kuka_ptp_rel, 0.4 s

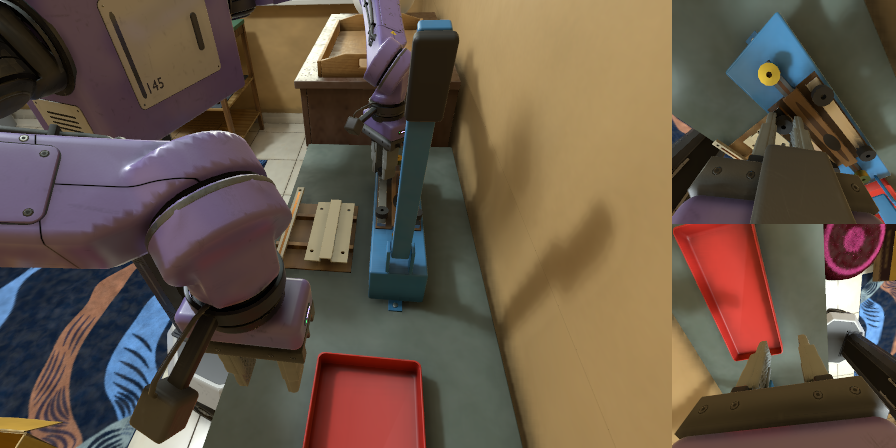R joints 124 64 48 105 -52 -90 -45, 487 -338 185, 0 0 -100, -96 -28 0, 40. L joints 98 45 66 112 -68 -84 145, 448 158 105, 0 0 -100, 82 -58 0, 24. Torso joints 772. Base. Camera 624 -451 524, -32 67 -67, 91 40 -4

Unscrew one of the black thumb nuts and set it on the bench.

R: PTP_REL {A1 0.26, A2 0.01, A3 0.04, A4 0.02, A5 0.27, A6 -0.32, A7 0.12}
L: PTP_REL {A1 2.12, A2 -0.17, A3 -1.11, A4 0.29, A5 1.61, A6 0.14, A7 12.32}
L: GRIP(19.0)
SET_torso({t1 -2.0})
